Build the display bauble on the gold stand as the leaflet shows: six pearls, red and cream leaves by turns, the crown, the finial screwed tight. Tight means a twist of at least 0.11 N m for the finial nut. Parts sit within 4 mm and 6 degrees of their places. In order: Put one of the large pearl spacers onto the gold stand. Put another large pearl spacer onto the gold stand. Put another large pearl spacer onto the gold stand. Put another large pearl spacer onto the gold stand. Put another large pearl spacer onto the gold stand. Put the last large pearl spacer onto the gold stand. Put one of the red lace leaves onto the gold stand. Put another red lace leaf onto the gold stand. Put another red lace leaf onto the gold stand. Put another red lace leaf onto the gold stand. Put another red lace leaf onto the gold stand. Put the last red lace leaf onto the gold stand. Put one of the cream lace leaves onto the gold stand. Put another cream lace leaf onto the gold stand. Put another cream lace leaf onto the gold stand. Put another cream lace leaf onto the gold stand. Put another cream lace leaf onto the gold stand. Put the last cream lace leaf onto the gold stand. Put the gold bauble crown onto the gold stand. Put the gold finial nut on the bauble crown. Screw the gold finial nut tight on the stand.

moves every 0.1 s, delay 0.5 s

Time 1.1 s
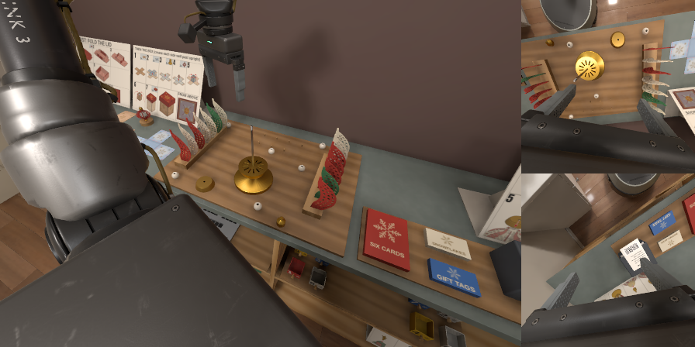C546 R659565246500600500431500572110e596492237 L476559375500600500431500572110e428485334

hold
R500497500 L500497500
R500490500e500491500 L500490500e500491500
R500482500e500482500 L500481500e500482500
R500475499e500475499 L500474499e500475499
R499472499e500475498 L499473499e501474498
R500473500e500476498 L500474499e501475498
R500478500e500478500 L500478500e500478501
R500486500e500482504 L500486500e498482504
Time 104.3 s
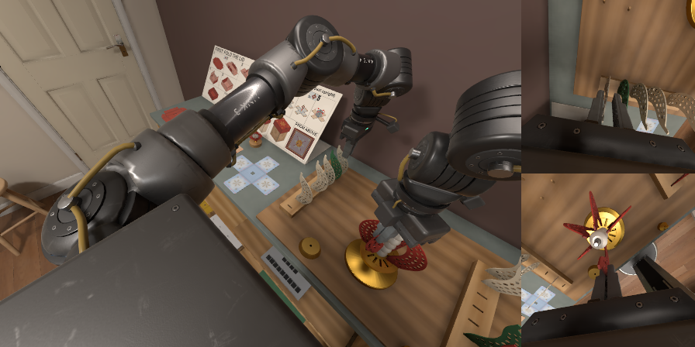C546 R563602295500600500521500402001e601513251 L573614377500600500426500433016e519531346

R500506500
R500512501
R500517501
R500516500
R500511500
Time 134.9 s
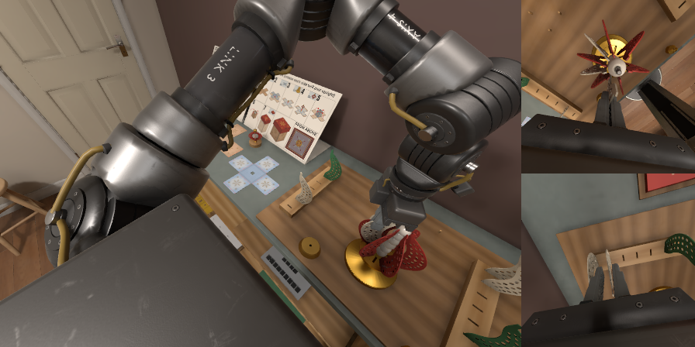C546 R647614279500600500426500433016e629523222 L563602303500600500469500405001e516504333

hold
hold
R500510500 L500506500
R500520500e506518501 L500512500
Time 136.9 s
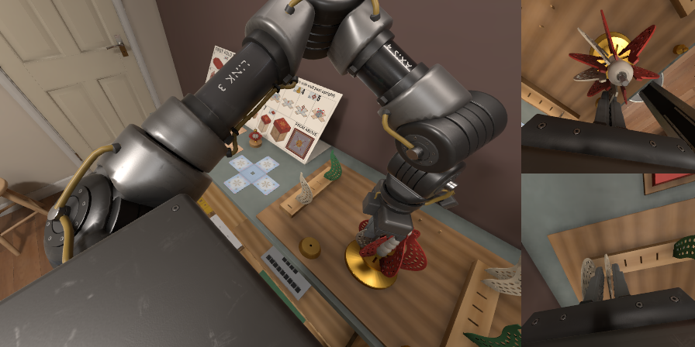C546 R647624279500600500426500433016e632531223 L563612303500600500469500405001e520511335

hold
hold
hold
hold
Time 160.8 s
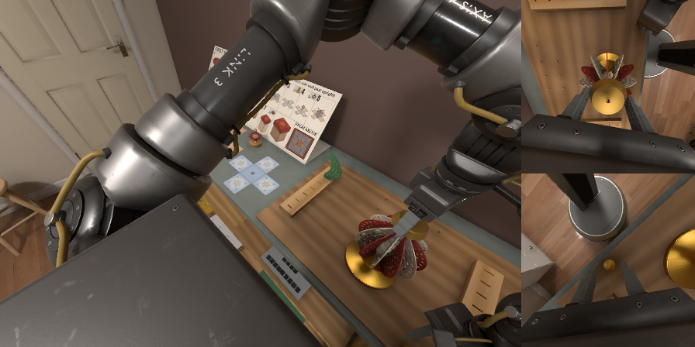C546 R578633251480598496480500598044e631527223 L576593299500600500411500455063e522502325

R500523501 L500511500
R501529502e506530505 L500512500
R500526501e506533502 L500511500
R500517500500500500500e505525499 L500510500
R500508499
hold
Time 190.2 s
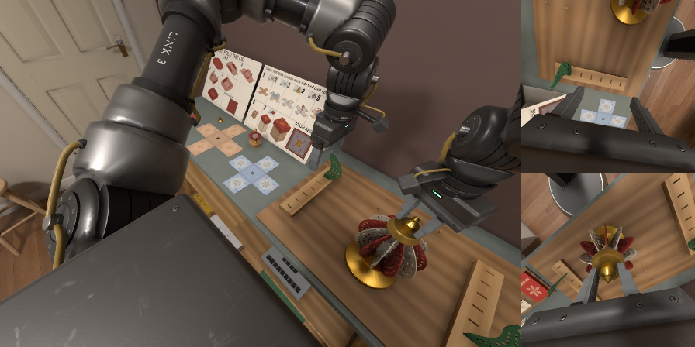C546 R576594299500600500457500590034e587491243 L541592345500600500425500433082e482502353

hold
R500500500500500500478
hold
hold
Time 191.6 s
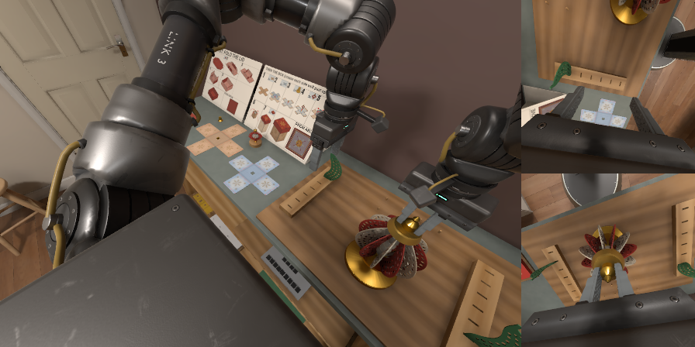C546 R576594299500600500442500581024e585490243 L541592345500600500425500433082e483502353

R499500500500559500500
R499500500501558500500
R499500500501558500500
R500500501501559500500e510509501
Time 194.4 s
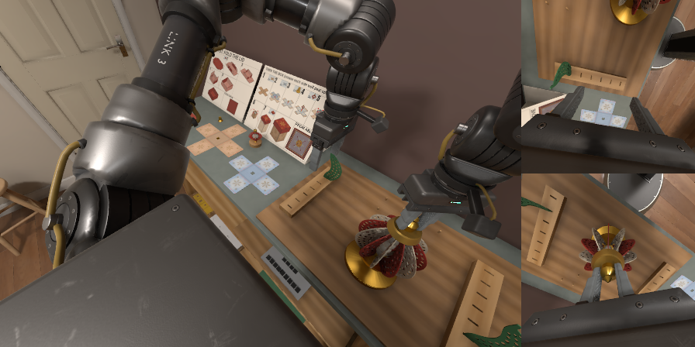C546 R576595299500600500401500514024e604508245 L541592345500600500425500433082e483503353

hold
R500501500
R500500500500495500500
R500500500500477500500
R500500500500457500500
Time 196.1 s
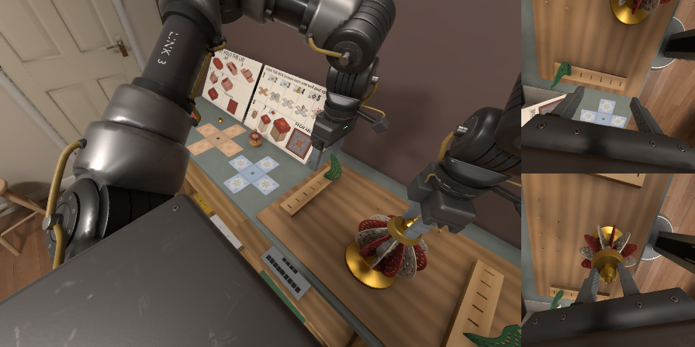C546 R576595299500600500470500405034e598500244 L541592345500600500425500433082e483502353

R500500499500442500500e488489499
R500500500500442500500
R500499500501442500500
R500499500500442501500e497498499
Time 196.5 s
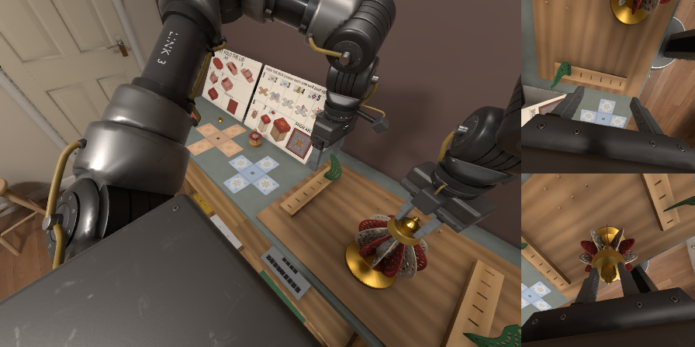C546 R576595299500600500548500412034e594496244 L541592345500600500425500433082e483502353

R500500500500442500500e504502499
R500500500500442500500
R500500500500441500500e502501500
R500499500500442500500
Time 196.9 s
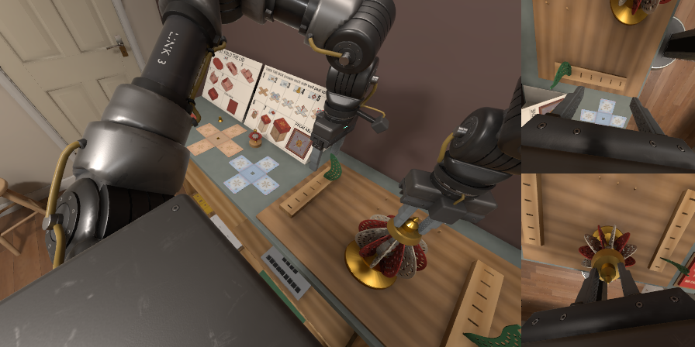C546 R576595298500600500596500472034e589493243 L541592345500600500425500433082e483503353

R500499500500441500500e502501499
R500500500500446500500
R500500500500464500500
hold
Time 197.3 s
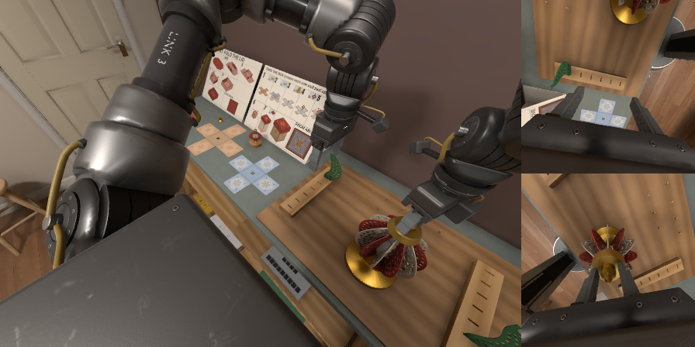C546 R576595299500600500587500550034e589492243 L541592345500600500425500433082e483503353

hold
hold
R500500499500500500478
hold
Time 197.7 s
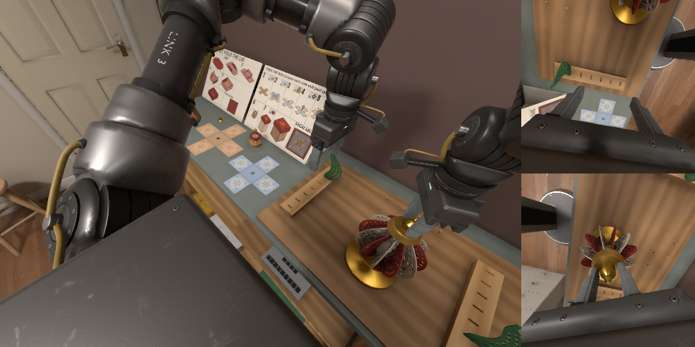C546 R576594299500600500527500596034e589492243 L541592345500600500425500433082e483502353

R500500500
hold
R500500500500504501500
R500500500500523500500
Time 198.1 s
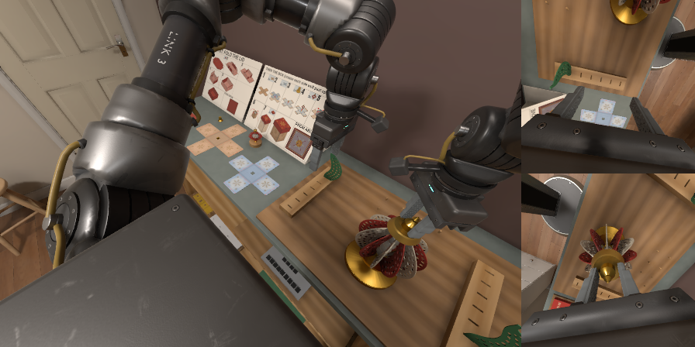C546 R576594299500600500513500599034e588491243 L541592345500600500425500433082e483502353

R500500500500545500500
R500500500500557500500
R500500500500560500500
R500501500500561500500
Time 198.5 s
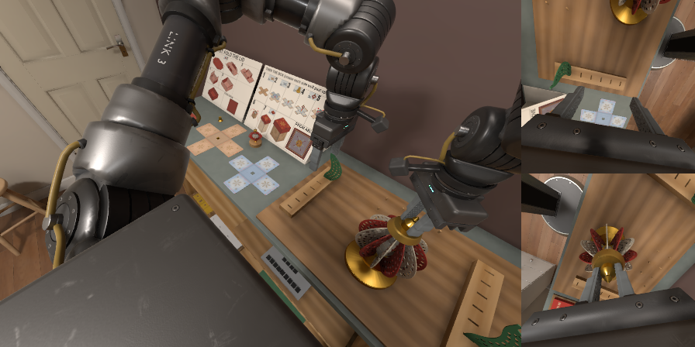C546 R576594299500600500513500599025e588491243 L541592345500600500425500433082e483502353

R500501500500560500500
R500501500500561500500e511510501
R500501500500561500500
R500501500500561500500
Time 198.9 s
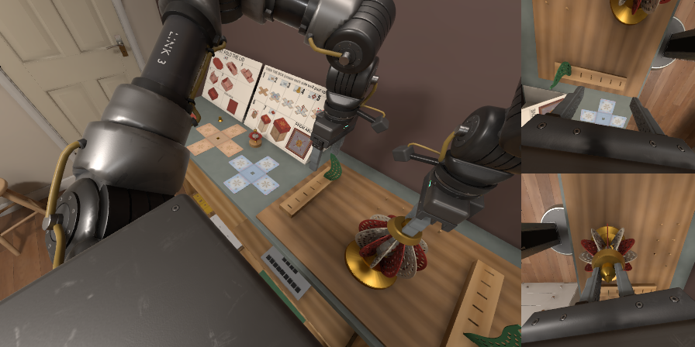C546 R576594298500600500567500574025e591494243 L541592345500600500425500433082e483502353

R500501500500561500500
R500501500500560500500e508510502
R500501500500561500500
R500502500500562500500
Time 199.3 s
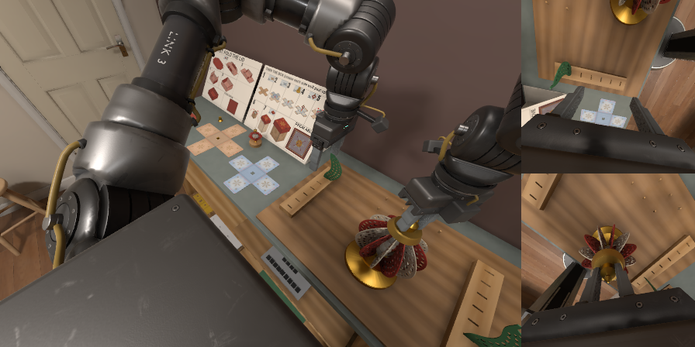C546 R576595298500600500600500501025e596498244 L541592345500600500425500433082e483502353

R500502500500561500500
R500502500500561500500e506511503
R500502500500557500500
R500502500500539500500
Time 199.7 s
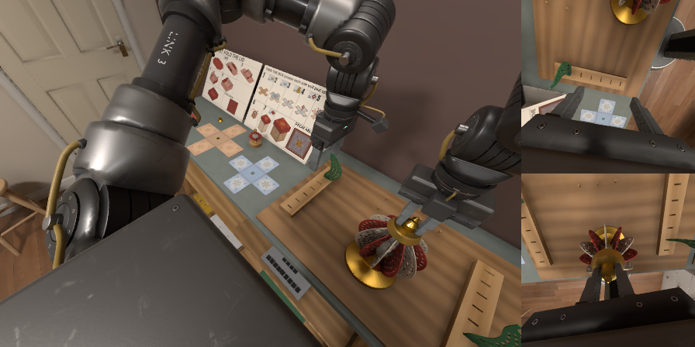C546 R576595298500600500568500427025e600503244 L541592345500600500425500433082e483503353

hold
R500502500500504500500
hold
hold
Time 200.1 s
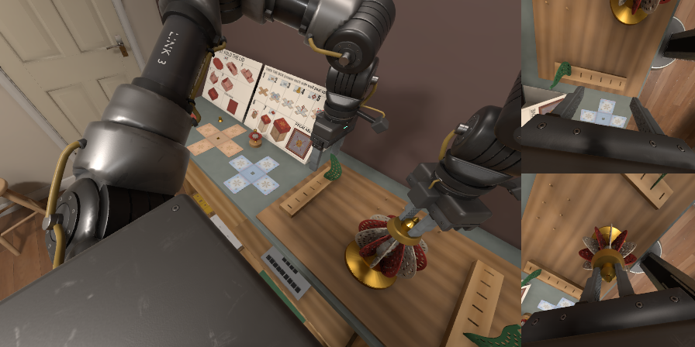C546 R576595299500600500493500400025e603507245 L541592345500600500425500433082e483503353

R500502500500522500500e497496500
R500502500500544500500
R500502500500557500500e498498500
R501502500500555500500e498498500
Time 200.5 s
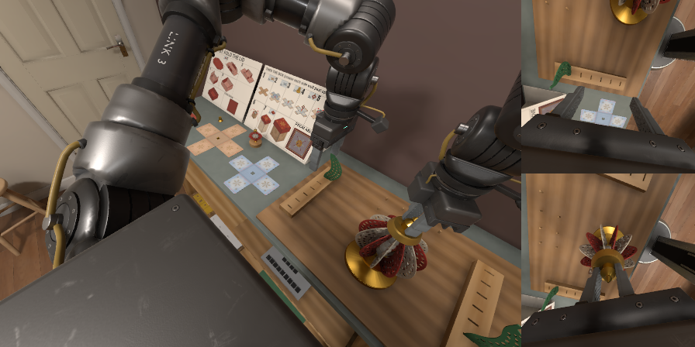C546 R576595299500600500469500405025e604509246 L541592345500600500425500433082e483503353

R501501500500537500500
hold
R500501500
hold
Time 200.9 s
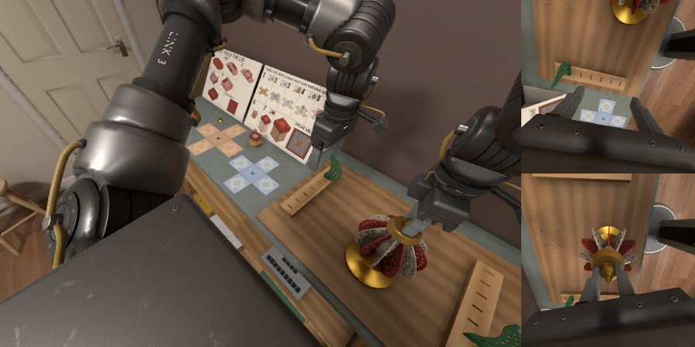C546 R576595299500600500437500422025e604508246 L542592345500600500425500433082e483503353

hold
R500501500500501500519
hold
hold
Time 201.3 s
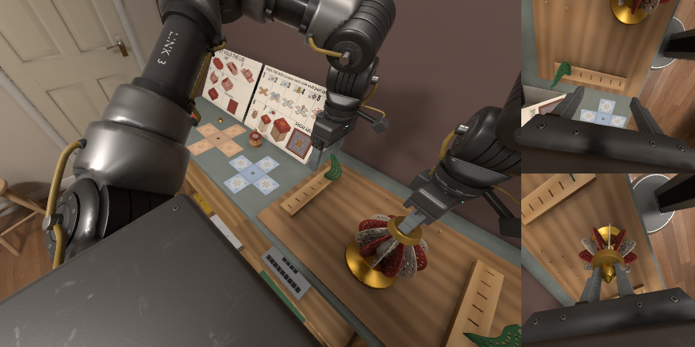C546 R576595299500600500411500454025e604508245 L541592345500600500425500433082e483503353

hold
R500495500
R500488500
R503479496
R508473488
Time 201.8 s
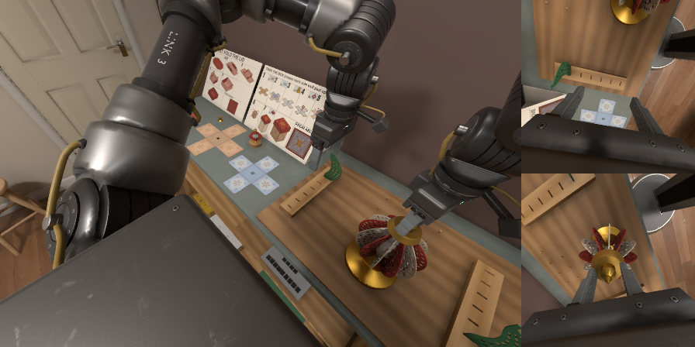C546 R576595299500600500411500454044e604508245 L541592345500600500425500433082e483502353

R518474475e511480471
R528481462e517477458
R534489455e522481452
R533493455
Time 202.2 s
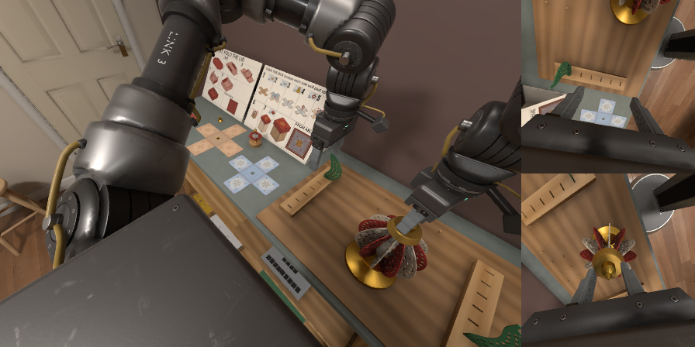C546 R576592299500600500411500455044e603507245 L541592345500600500425500433082e483502353

R526495464
R517496476
R509498487
hold
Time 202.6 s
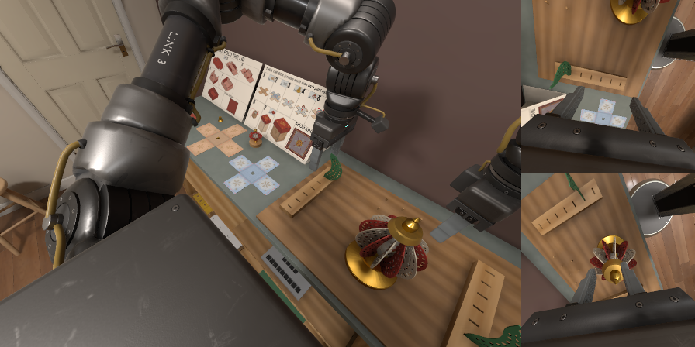C547 R584583288500600500411500455044e607499234 L542592345500600500425500433082e483502353

hold
R500500500
hold
hold
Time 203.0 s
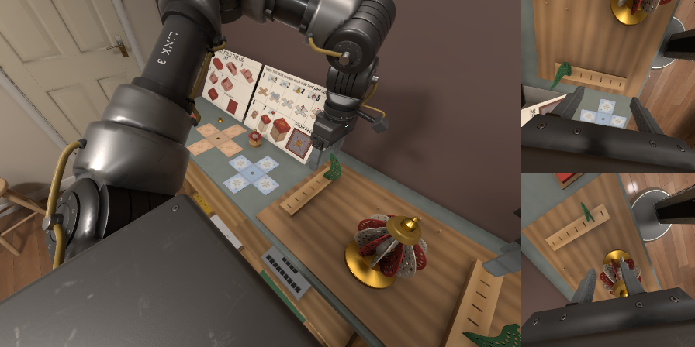C546 R593582275500600501411500455044e615496219 L541592345500600500425500433082e482502353

hold
hold
hold
hold
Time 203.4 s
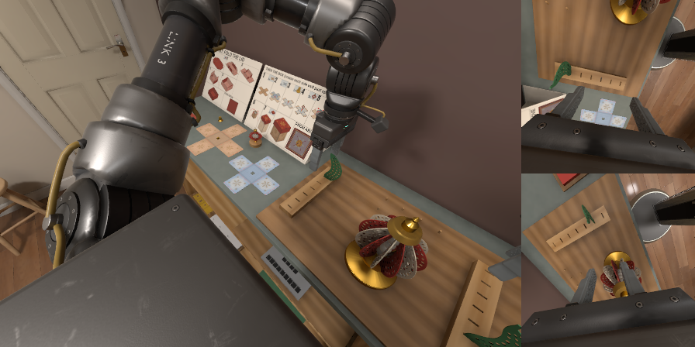C546 R594581274500600500411500455044e616496217 L541592345500600500425500433082e483502353

hold
hold
hold
hold
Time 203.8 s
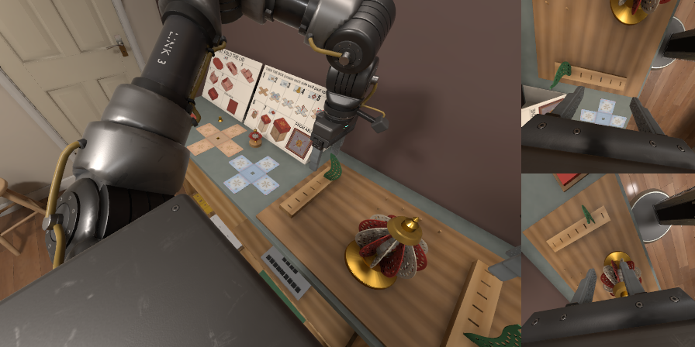C546 R594581275500600500411500455044e616496217 L541592345500600500425500433082e483502353

hold
hold
hold
hold
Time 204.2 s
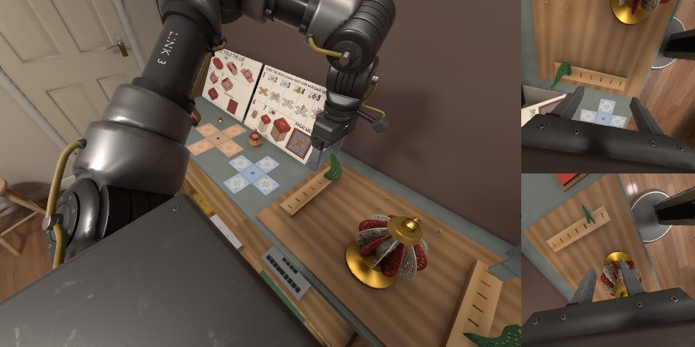C546 R594582275500600500411500455044e616496217 L541592345500600500425500433082e483502353

done
